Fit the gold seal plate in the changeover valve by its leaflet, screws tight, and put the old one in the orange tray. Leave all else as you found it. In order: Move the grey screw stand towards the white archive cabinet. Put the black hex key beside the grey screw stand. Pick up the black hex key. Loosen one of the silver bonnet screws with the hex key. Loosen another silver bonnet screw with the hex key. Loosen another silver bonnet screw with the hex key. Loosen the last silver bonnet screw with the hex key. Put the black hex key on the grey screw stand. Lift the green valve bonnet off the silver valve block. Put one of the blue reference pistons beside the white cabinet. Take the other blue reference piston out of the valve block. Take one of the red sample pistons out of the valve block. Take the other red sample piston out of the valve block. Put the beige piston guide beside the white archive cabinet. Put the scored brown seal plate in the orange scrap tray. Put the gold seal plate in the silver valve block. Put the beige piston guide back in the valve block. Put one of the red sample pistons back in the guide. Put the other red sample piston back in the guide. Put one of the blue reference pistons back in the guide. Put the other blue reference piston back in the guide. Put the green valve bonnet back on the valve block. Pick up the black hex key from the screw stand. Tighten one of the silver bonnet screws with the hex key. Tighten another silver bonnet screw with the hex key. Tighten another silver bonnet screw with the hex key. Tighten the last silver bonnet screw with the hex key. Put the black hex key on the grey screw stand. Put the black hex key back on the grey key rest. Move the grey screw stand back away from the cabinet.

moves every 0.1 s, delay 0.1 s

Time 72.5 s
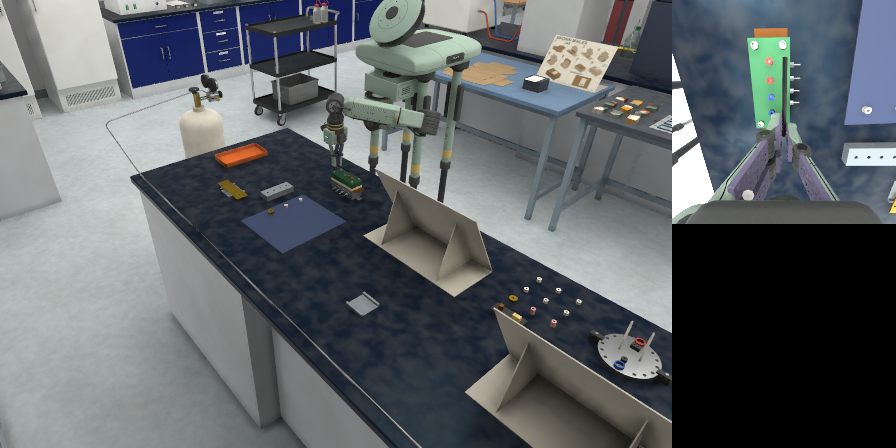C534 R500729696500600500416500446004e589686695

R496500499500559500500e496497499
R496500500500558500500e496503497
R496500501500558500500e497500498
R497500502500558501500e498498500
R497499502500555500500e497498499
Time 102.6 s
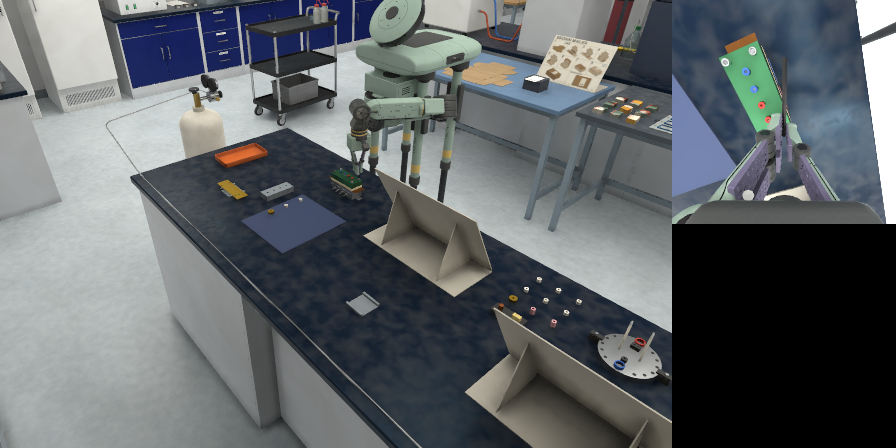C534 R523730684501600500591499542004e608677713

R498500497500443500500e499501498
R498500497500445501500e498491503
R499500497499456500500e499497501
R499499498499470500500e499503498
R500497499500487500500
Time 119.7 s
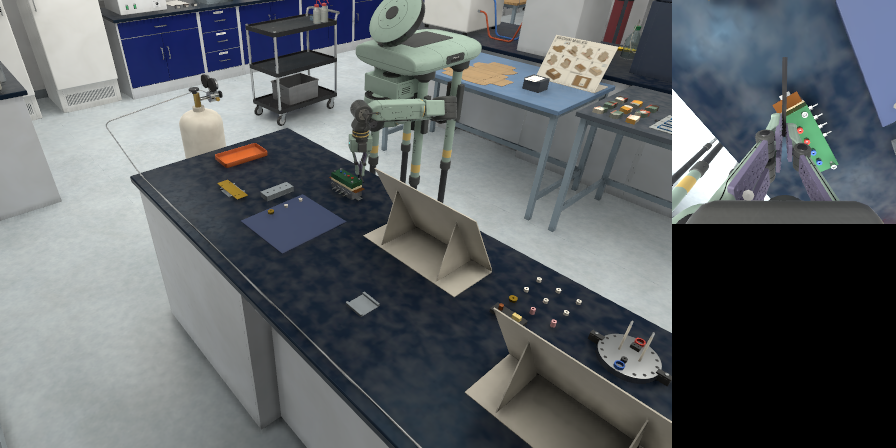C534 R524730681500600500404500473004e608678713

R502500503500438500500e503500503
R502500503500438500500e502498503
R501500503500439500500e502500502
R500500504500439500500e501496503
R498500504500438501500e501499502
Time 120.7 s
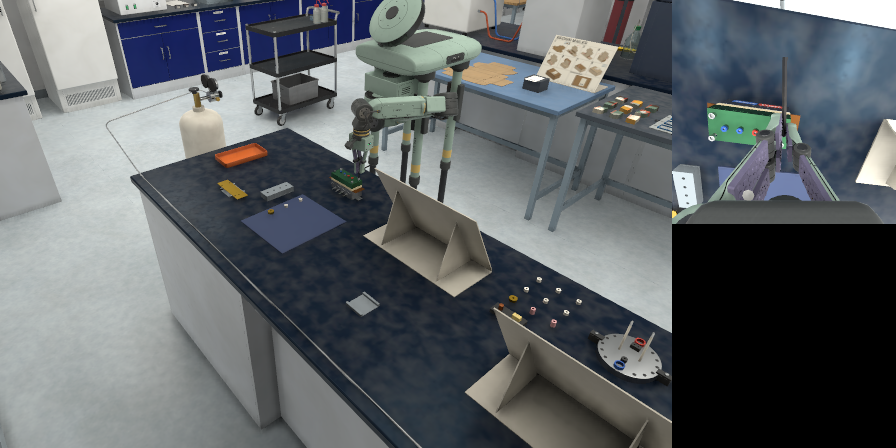C534 R525730684500600501581500442004e609676715

R495500499499439500500e498502497
R495500498499439501500e499505496
R496499497499438501500e498502497
R496499496499439500500e498502496
R497499496499439500500e498505495
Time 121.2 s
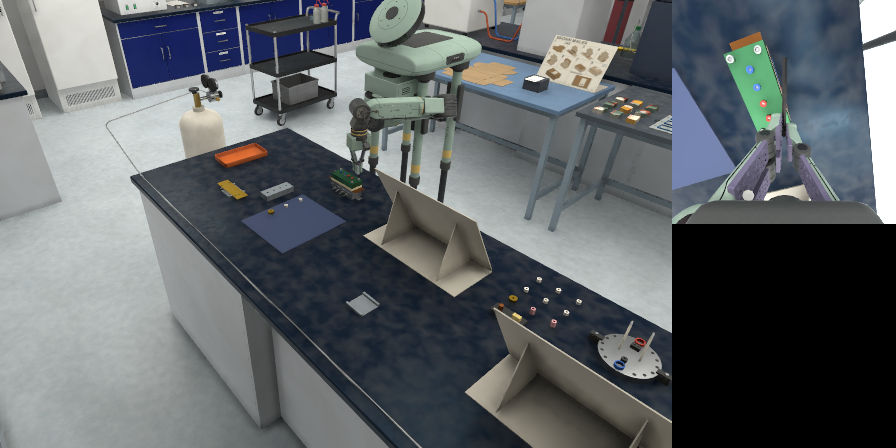C534 R523730684500600501588500547004e608677713

R498500495499441500500e498499498
R499500496499454500500e498492503
R499499497499470500500e499497501
R500497498
R500494499500502500500
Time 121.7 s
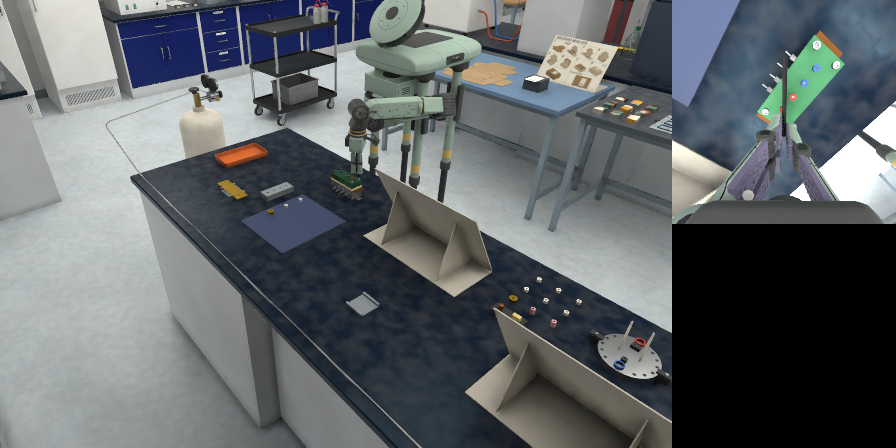C534 R522730683500600500518500598004e607676713

R500495501500526500500
R501498503500547500500
R502500503500556500500e502529488
R503501503500558500500e502519493
R503501502500558500500e502509498
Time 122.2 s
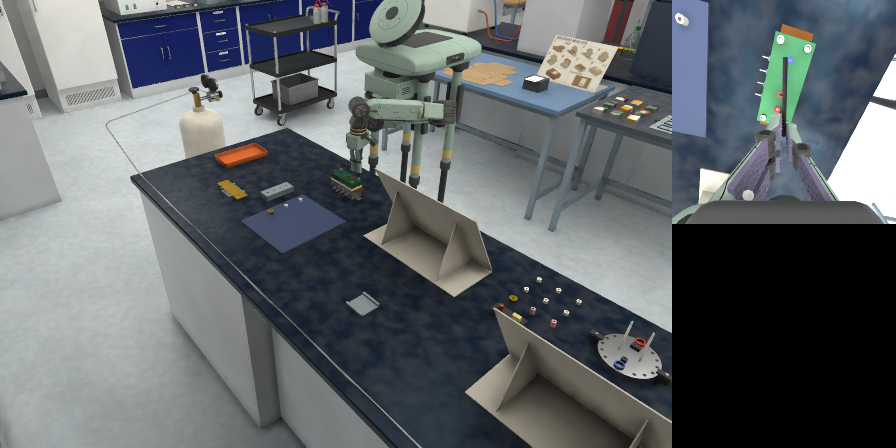C534 R522728683500600500566500575004e607684709

R503500502500559500500e503499503
R503500501500557500500e502496504
R504500500500558500500e503498504
R504500500500559500500e503498504
R503500499500557500500e502503501
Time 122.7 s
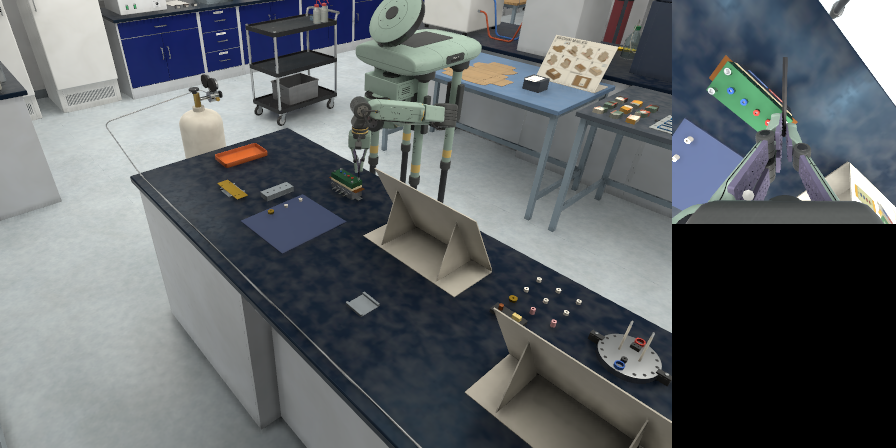C534 R524728684500600500598500478004e609685710

R503500498500559500500e501499502
R502500497500559500500e500501500
R502499496500559500500e500499500
R501500496500559500500e499498500
R500500496500559500500e499501499
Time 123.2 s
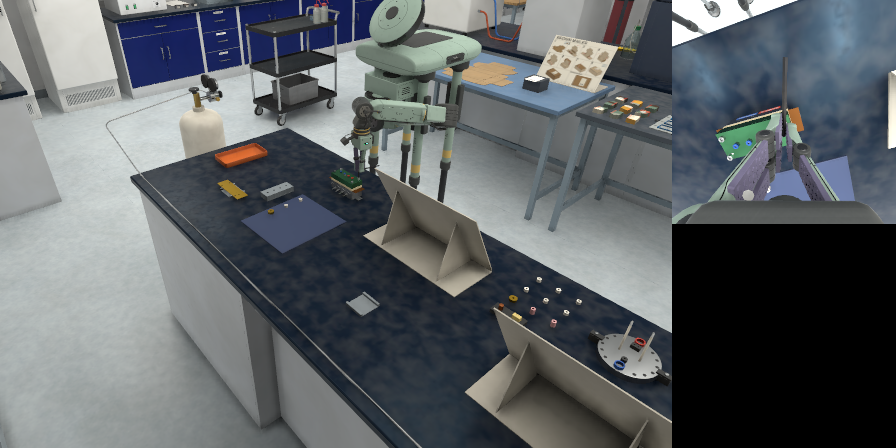C534 R525728683500600500529500404004e610685711

R500500497500558500500e499498500
R499500497500558500500e498503497
R498500497500558500500e498500498
R497500497500559500500e497503496
R497500497500559500500e497497498
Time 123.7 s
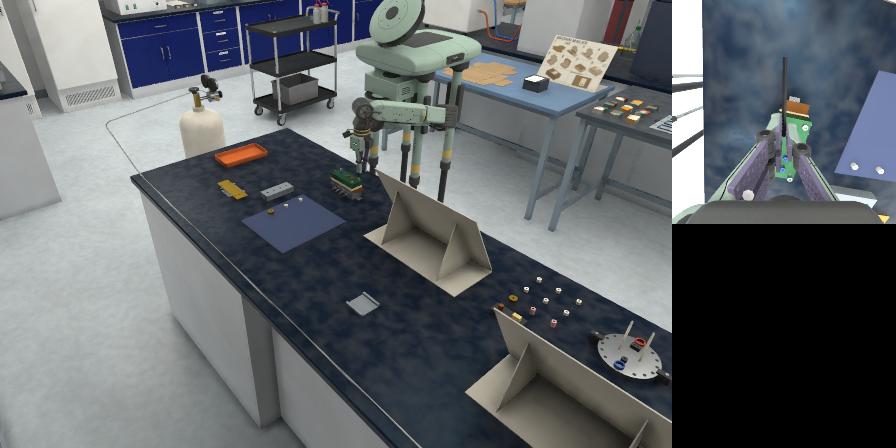C534 R525728681500600500430500428004e609686710

R497500499500559500500e496501496
R496500500500557500500e498499498
R496500500499558500500e498498499
R497500500500556500500e498497499
R497500501500544500500
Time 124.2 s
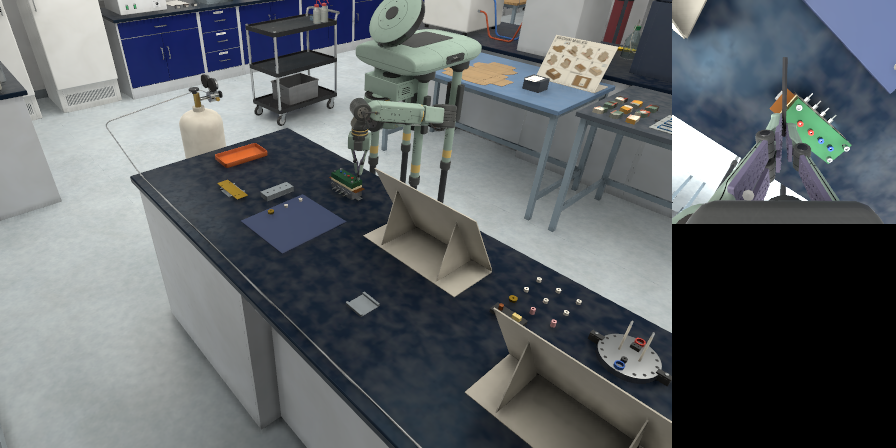C534 R523728680500600500404500528004e607685709

R498500501500529500500
R499503501500515500500
R500506500
R500505500
hold
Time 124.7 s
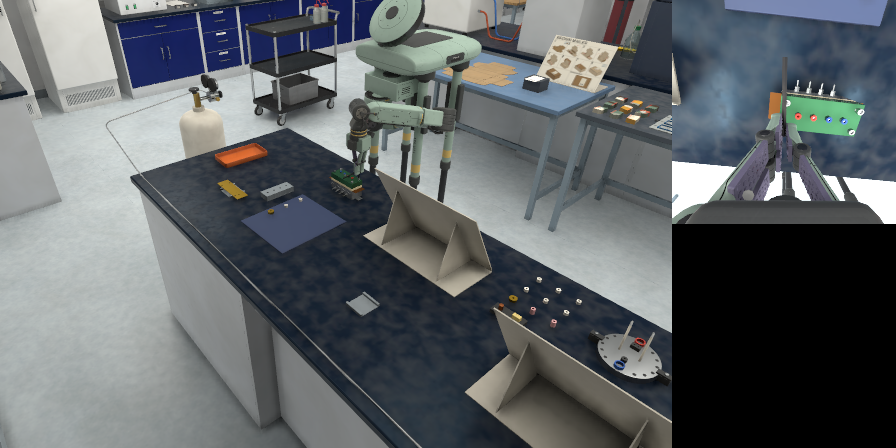C534 R523729681500600500428500569004e607688707

hold
R501500499499486500500
R502500498499471500500e503486508
R503500498499457500500
R503499498500447500500
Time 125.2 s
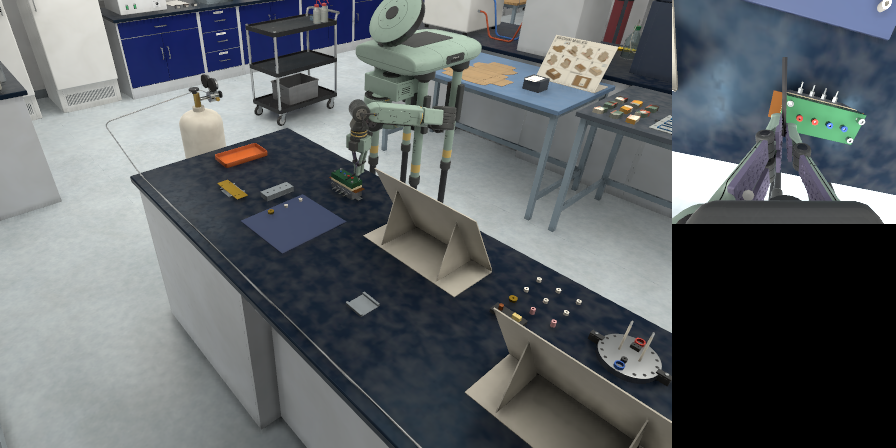C534 R523730681501600500416500554004e607686708

R503499499500442500500e503475515
R504499500499441500500e504486511
R504500501499442500500e504494507
R503500501499442500500e503500503
R502500502500441500500e503500503
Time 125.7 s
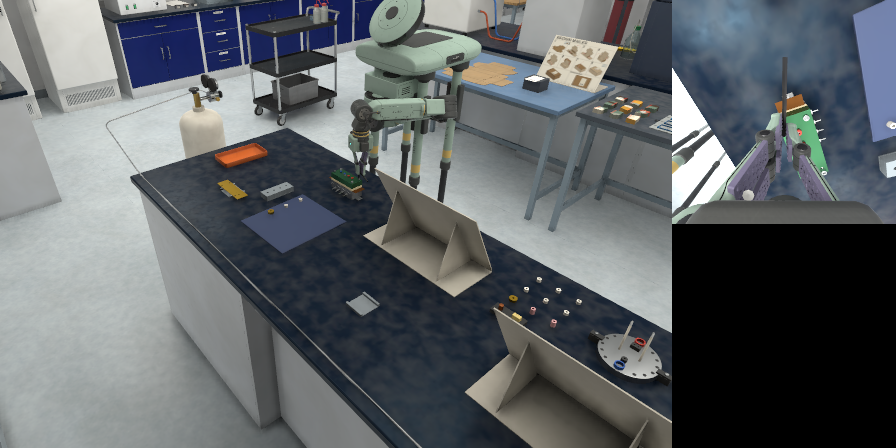C534 R525730681500600500410500457004e609677713

R502500502500442500500e502499503
R501500503500443500500e503501502
R500500503499441500500e502501501
R499500503500442500500e501502500
R498500503500442500500e501502499
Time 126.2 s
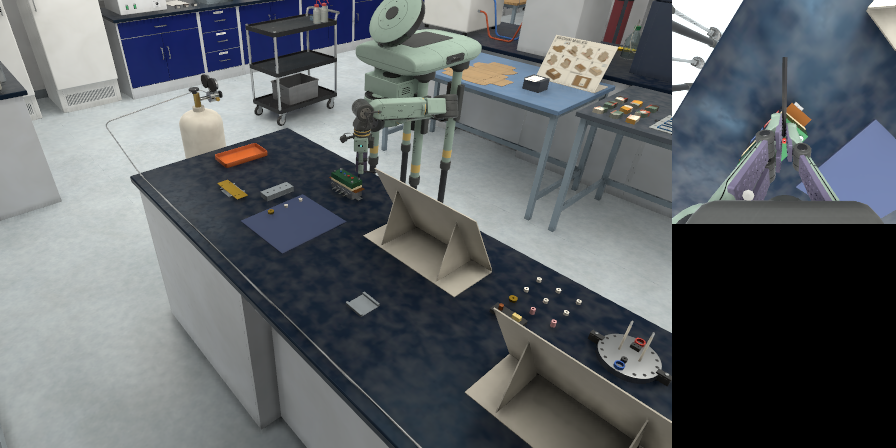C534 R526730682500600500495500400004e610677715

R498500503500442500500e500498501
R497500502499442500500e500500500
R496500501499443500500e499502498
R496499501499442500500e498500498
R495499500499441501500e499501498
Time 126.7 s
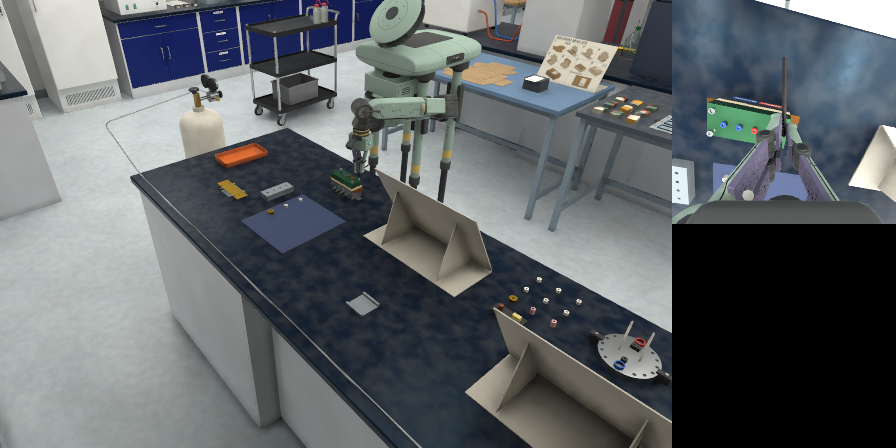C534 R525729684501600500584499446004e609678714

R495500499499441501500e498496500
R495499498499441501500e497499498
R496499497499441500500e497502496
R497500496499442500500e498501497
R497500496499442500500e498501497
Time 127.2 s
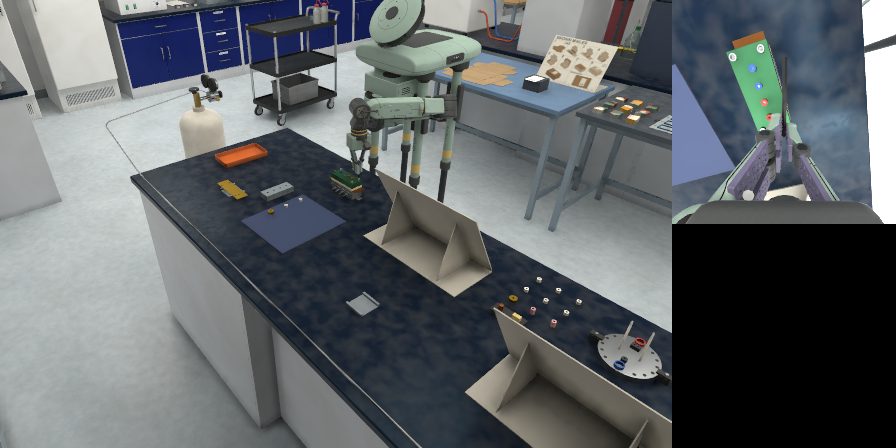C534 R523729684500600500587500549004e608677713

R498500496499443500500e498495501
R499500496500444500500e498499499
R500500496500456500500e499500499
R500500497499470500500e499497501
R500500498499484500500
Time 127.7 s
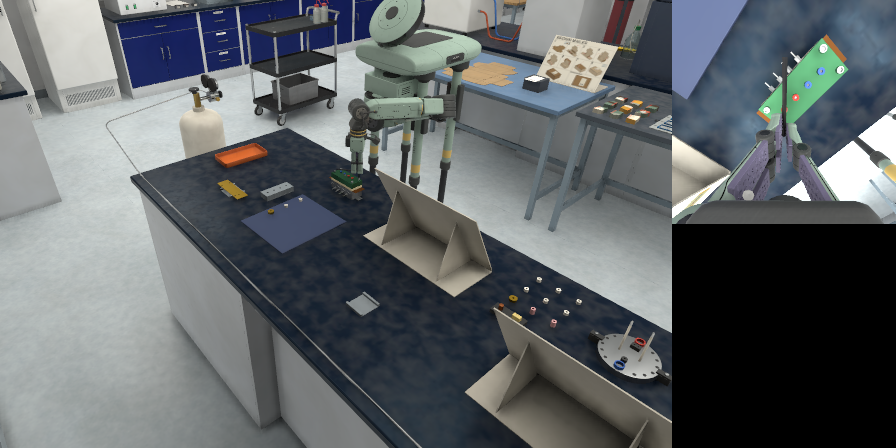C534 R522729682500600501508499600004e607677712

hold
hold
hold
R500496499
R500493500500504500500
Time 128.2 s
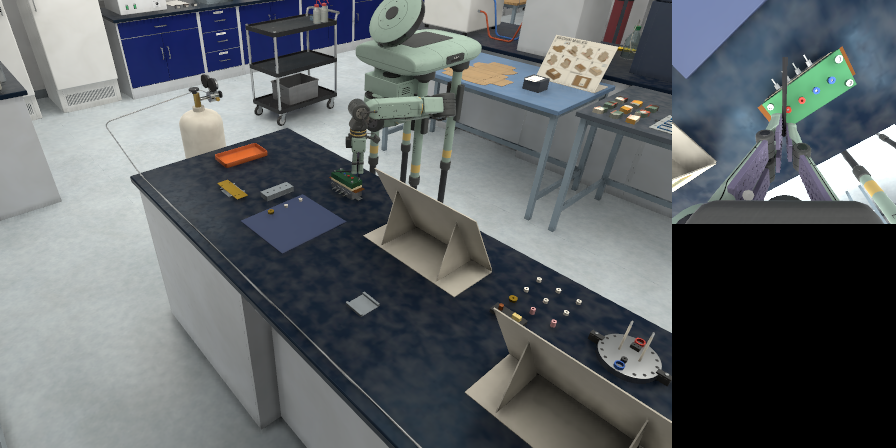C534 R522729682500600500493500600004e607676713

R500494501500524500500
R500497503500545500500
R500498504500555500500
R501498504500557500500
R500499505500557500500e500511495
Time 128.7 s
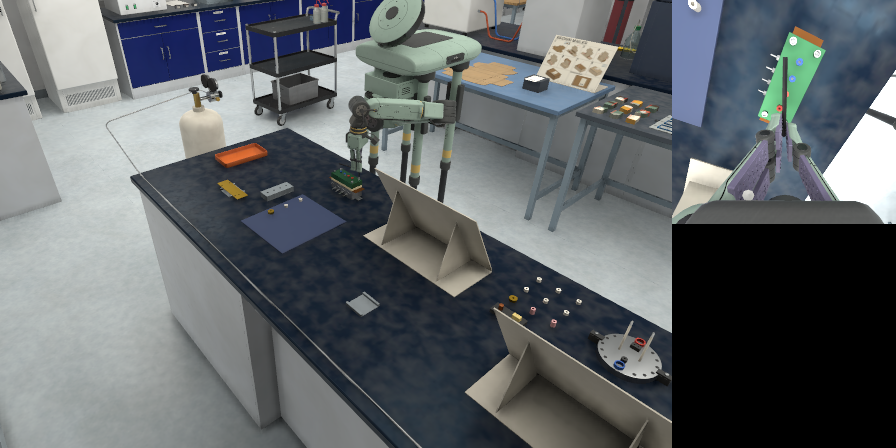C534 R522727683500600500555500583004e607682710

R499500506500556500500e499503498
R498500507500557500500e500499500
R497500507500557500500e500497501
R496500508500558500500e498501498
R495500508500558500500e499501498
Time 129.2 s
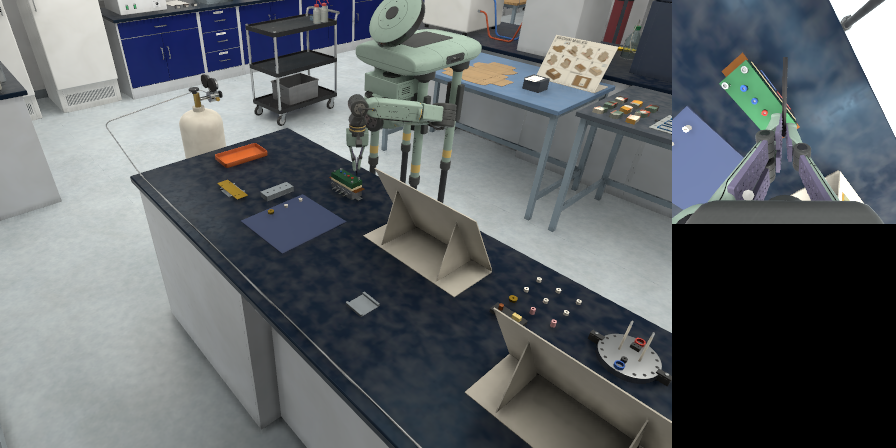C534 R521727686500600500600500495004e607684709

R494500509500558500500e496502496
R492500509500557500500e495497497
R491500509500557500500e494502494
R490500509500557500500e492499494
R489500509501558500500e491504491
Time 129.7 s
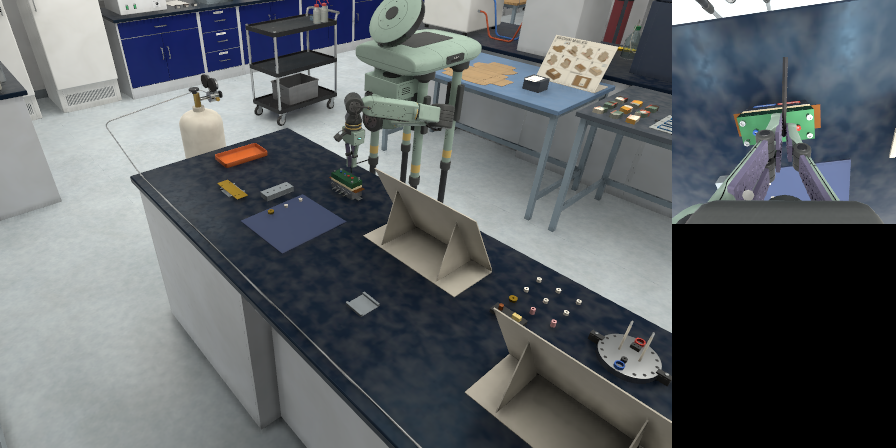C534 R517727691500600500544499410004e605685706

R488500509501557500500e491499493
R488500508500557501500e490500493
R488500508500558500500e490496494
R488500508500556500500e488502491
R487500507500557500500e488499492
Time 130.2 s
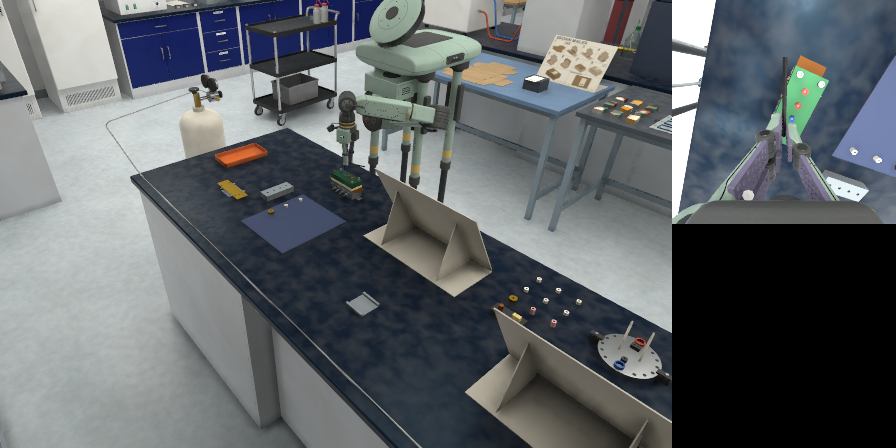C534 R511727696500600500444500417004e600684703

R488500506500557500500e488503491
R489500506500558500500e489500493
R490500506500558500500e491500494
R491500505500557500500e491499495
R493500504501556500500e494498497
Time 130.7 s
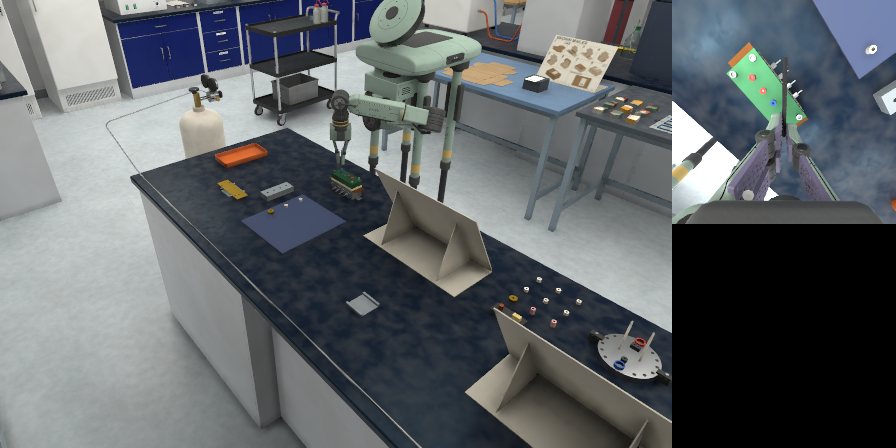C534 R505727699500600500400500508004e594685698

R495501503501557500500e494502496
R496501503500557500500e497499498
R497502503500558501500e496509495
R498503503500558500500
R498503503500554500500e492525488
